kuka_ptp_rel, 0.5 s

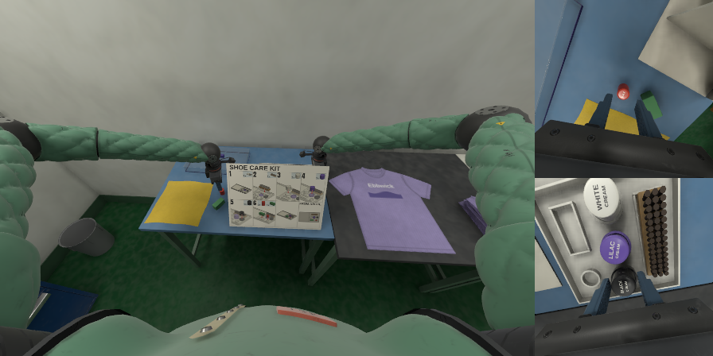R joints 87 39 -121 87 -91 57 -38, 821 -263 33, 0 0 -100, 100 -5 0, 46. L joints 86 46 -116 105 -101 63 -16, 714 239 76, -1 0 -100, -98 -21 1, 40. Torso joints 818. Base. Head 0 48. Camera 145 0 774, 66 0 -75, 0 -100 0

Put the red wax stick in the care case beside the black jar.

L: PTP_REL {A1 -1.28, A2 -0.47, A3 -0.12, A4 -0.99, A5 -0.85, A6 -0.89, A7 0.02}
